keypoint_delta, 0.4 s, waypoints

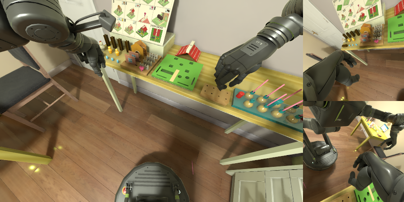R 234 260 233, 0 100 -3, -94 -1 -34, 5, tips 18 32 107, 18 61 108, 6 44 74, -10 40 66, -22 39 60. L -186 254 319, 0 100 0, 19 0 -98, 32, tips 15 -23 124, 24 -70 125, 7 -70 125, -10 -40 66, -21 -39 59. Base. Camera 1238, 0 82 57, 100 0 0

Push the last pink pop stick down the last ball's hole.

R410603473485497451474491459t500500500i500500500m500500500r500500500l500500500 L500500500501500496499500504t500500500i500500500m500500500r500499499l500500500
